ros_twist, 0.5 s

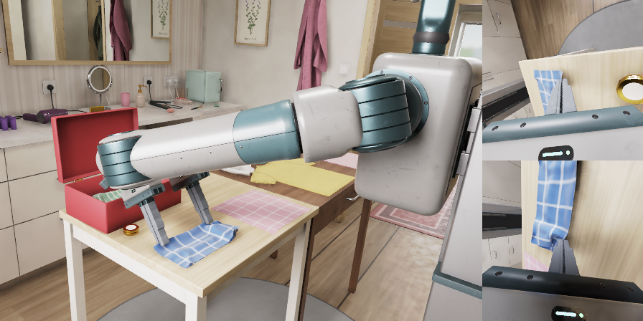R 553 68 20, -57 0 -82, 82 0 -57, 2. L 555 245 20, -57 0 -82, 82 0 -57, 2. Base. Camera -111 859 534, 55 -78 -30, -80 -59 7

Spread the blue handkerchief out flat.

right_twist: {linear: {x: -0.011, y: -0.001, z: 0.009}, angular: {x: 0.00, y: 0.01, z: 0.00}}
right_gripper: {position: 0.016}
left_twist: {linear: {x: 0.000, y: 0.000, z: 0.000}, angular: {x: 0.00, y: 0.00, z: 0.00}}
left_gripper: {position: 0.000}
cmd_vel: {linear: {x: 0.000, y: 0.000}, angular: {z: 0.000}}
